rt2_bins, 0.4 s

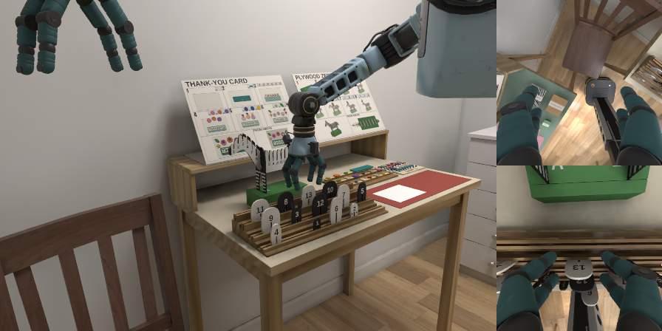R 408 -280 112, 0 0 -100, -52 -85 0, 61, tips 19 -39 131, 19 38 131, -19 39 131, -19 -39 131. L 497 320 447, 0 0 -100, 0 -100 0, 112, tips 19 66 131, 19 -66 131, -19 -66 131, -19 66 131. Base. Camera 107 634 427, 45 -85 -26, -89 -45 -4

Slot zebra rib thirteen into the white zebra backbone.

0 128 129 112 129 128 128 114 128 128 128 128 128 128 128 128 128 128 128 128 128 128 128 128 128 128 0 128 128 128 128 128 128 128 128 128 128 128 128 128 128 128
